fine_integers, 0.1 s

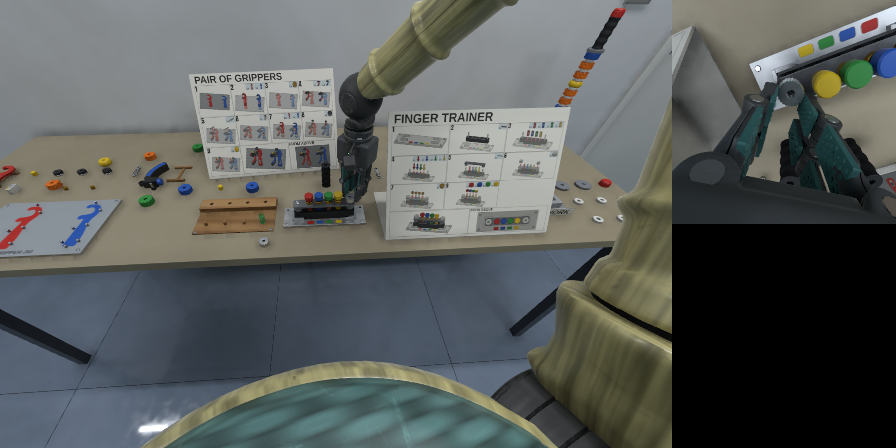R 631 -230 82, 1 0 -100, 77 63 1, 24. Base. Head -17 46. Camera 127 -24 512, 66 -20 -72, -29 -96 0
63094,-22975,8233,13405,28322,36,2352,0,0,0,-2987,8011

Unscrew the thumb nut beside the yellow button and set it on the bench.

63078,-23101,8106,13403,28334,55,2083,0,6,-1,-2979,8011
